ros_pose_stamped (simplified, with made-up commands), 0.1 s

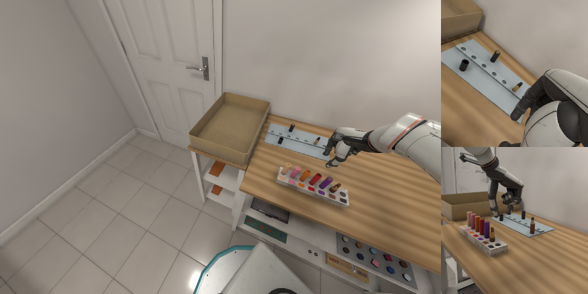R 575 171 120, 0 0 -100, 89 45 0, 24, tips 21 35 176, 22 99 178, 9 62 104, -14 58 92, -30 56 84. Base. Camera -5 213 611, 46 47 -75, 72 -70 0
pose: {position: {x: 0.5747, y: 0.1715, z: 0.1200}, orientation: {x: 0.524, y: 0.852, z: 0.001, w: 0.001}}
gripper: {position: 0.0244}
thumb: {thumb_x: 0.0212, thumb_y: 0.0346, thumb_z: 0.1763}
index: {index_x: 0.0217, index_y: 0.0992, index_z: 0.1784}
middle: {middle_x: 0.0090, middle_y: 0.0615, middle_z: 0.1037}
ring: {ring_x: -0.0138, ring_y: 0.0582, ring_z: 0.0920}
little: {little_x: -0.0302, little_y: 0.0557, little_z: 0.0843}
base: {forward: 0.0000, left: 0.0000, turn_left: 0.000}

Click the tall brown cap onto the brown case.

pose: {position: {x: 0.6280, y: 0.1773, z: 0.1110}, orientation: {x: 0.524, y: 0.852, z: 0.003, w: 0.003}}
gripper: {position: 0.0247}
thumb: {thumb_x: 0.0214, thumb_y: 0.0347, thumb_z: 0.1763}
index: {index_x: 0.0215, index_y: 0.0986, index_z: 0.1783}
middle: {middle_x: 0.0087, middle_y: 0.0617, middle_z: 0.1056}
ring: {ring_x: -0.0138, ring_y: 0.0574, ring_z: 0.0935}
little: {little_x: -0.0298, little_y: 0.0558, little_z: 0.0846}
base: {forward: 0.0000, left: -0.0001, turn_left: 0.000}
